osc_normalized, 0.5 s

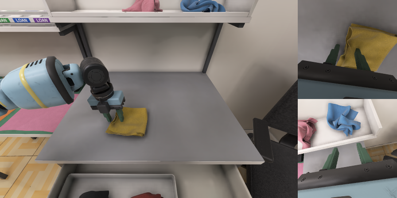R 690 -230 574, 71 0 -71, 0 -100 0, 50. L 555 135 138, -2 -12 -99, -7 -99 12, 42. Base. Head 0 42. Camera 242 0 523, 74 0 -67, 0 -100 0

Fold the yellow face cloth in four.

[0.000, 0.000, 0.000, 0.000, 0.000, 0.000, 0.09, -0.006, -0.014, -0.037, 0.000, 0.000, 0.000, 0.36, 0.000, 0.000, 0.000, 0.000, 0.000]
